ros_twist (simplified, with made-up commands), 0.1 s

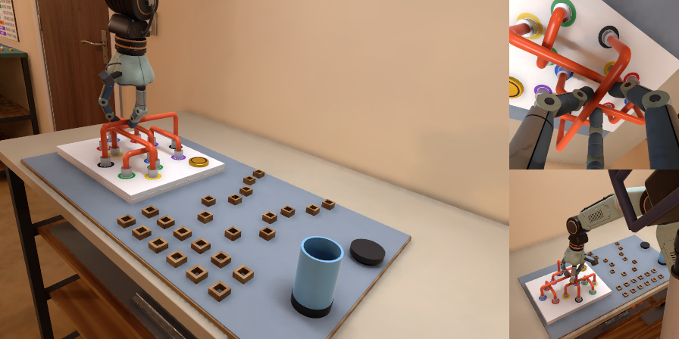R 451 182 123, 1 14 -99, -1 99 14, 24, tips 0 -9 146, 21 15 147, -21 15 147. Base. Camera 51 -501 362, 72 57 -40, 65 -75 9

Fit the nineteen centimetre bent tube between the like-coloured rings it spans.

twist: {linear: {x: 0.001, y: 0.020, z: -0.004}, angular: {x: 0.00, y: 0.00, z: 0.00}}
gripper: {position: 0.021}
thumb: {thumb_x: 0.000, thumb_y: -0.072, thumb_z: 0.030}
index: {index_x: 0.000, index_y: 0.000, index_z: 0.000}
middle: {middle_x: 0.000, middle_y: 0.000, middle_z: 0.000}
cmd_vel: {linear: {x: 0.000, y: 0.000}, angular: {z: 0.00}}
